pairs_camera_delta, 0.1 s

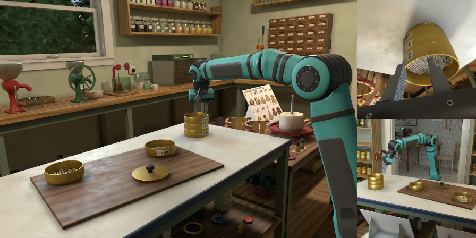R 109 -34 1370, 4 78 63, -100 4 3, 36. Camera 1283, -4 -97 -23

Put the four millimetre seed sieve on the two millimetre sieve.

position x=-39 y=+8 z=-54 rotation rx=-0.4 ry=-10.3 rz=-2.0
